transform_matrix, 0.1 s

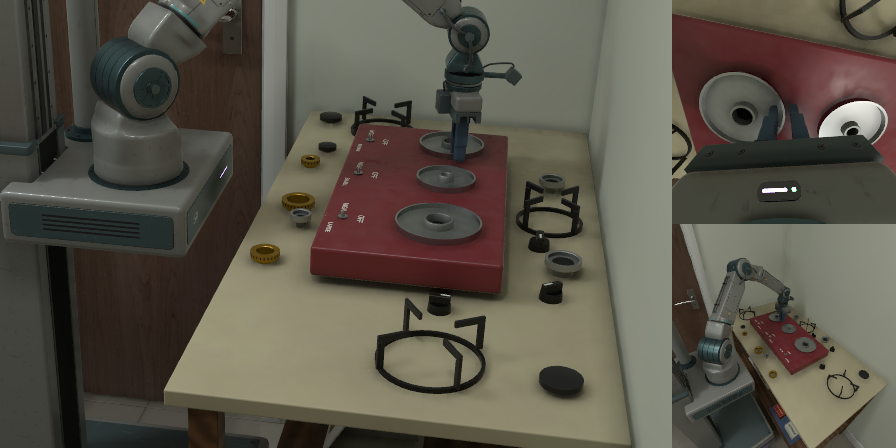R 579 242 898, 0 0 -100, 24 -97 0, 17. Base. Camera 597 -1652 1627, -11 90 -42, 99 14 3
matrix: 0.970 0.242 0.004 0.579 0.242 -0.970 -0.002 0.242 0.003 0.003 -1.000 0.898; gripper: 0.017
base: 0.000 0.000 0.000

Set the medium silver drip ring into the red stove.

matrix: 0.970 0.242 0.005 0.585 0.242 -0.970 -0.002 0.232 0.004 0.003 -1.000 0.913; gripper: 0.057
